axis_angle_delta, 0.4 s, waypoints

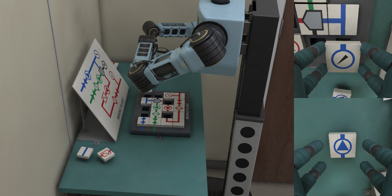R 362 -272 852, 0 0 -100, 7 100 0, 53, tips 18 -35 130, 19 34 131, -19 34 131, -19 -34 131. L 346 -109 863, 0 0 -100, 99 13 0, 43, tips 19 30 130, 19 -29 131, -19 -30 131, -19 29 131. Base. Camera 21 1350 1808, 18 -81 -56, -98 -21 -1

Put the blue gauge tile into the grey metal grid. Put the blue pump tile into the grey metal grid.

right position: 0.2 0.0 -1.9; rotation: -0.39 -0.56 0.73 0.6; gripper: 5.3; thumb: 0.0 0.1 0.0; index: 0.0 0.0 0.0; middle: 0.0 0.0 0.0; ring: 0.0 0.0 0.0
left position: 0.1 -0.2 -2.3; rotation: -0.12 -0.03 0.99 0.3; gripper: 2.8; thumb: 0.0 -1.5 -0.4; index: 0.0 2.4 -0.7; middle: 0.0 2.4 -0.8; ring: 0.0 -2.5 -0.8
base: 0.0 0.0 0.0
